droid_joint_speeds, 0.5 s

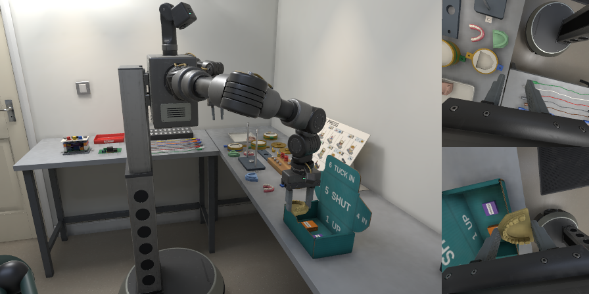R joints 107 79 -128 103 -69 -1 22, 377 -572 139, 1 0 -100, -100 -1 -1, 58. L joints 104 73 -109 135 -75 4 62, 348 378 213, 0 -17 -99, -100 0 0, 40. Torso joints 812. Base. Camera -80 -1344 624, 24 92 -32, 97 -25 0

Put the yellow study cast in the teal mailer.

[-0.47, -0.47, 0.13, -0.35, 0.32, 0.03, 0.16, 0.51, 0.01, 0.00, 0.00, 0.03, -0.01, 0.00, 0.03, 0.64, -0.001, 0.000, 0.000, 0.000]
